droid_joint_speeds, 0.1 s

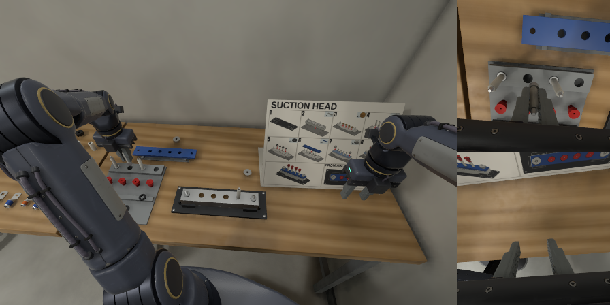R joints -20 19 -10 99 -18 67 1, 438 -182 141, 0 0 -100, 29 -96 0, 40. L joints 32 18 -12 88 -12 60 -22, 365 535 75, 0 0 -100, 28 -96 0, 11. Torso joints 445. Base. Camera 46 29 632, 63 24 -74, 36 -93 0

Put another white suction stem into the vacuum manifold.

[0.00, 0.00, 0.00, 0.00, 0.00, 0.00, 0.00, 0.64, -0.45, -0.39, 0.08, 0.50, -0.24, 0.03, 0.60, 1.00, 0.000, 0.000, 0.000, 0.00]
